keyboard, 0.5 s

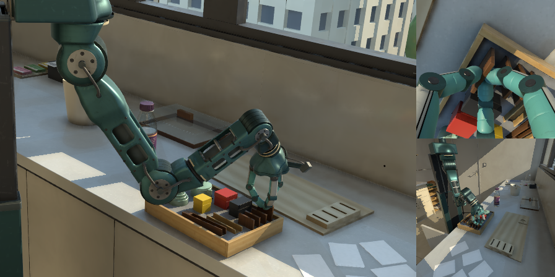R 195 715 1478, 0 100 5, -70 4 -71, 3, tips 0 -14 153, 7 4 151, -7 4 151. Base. Camera 1663, 2 35 94, 100 -7 0

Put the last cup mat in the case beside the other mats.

> a1 f2 x3
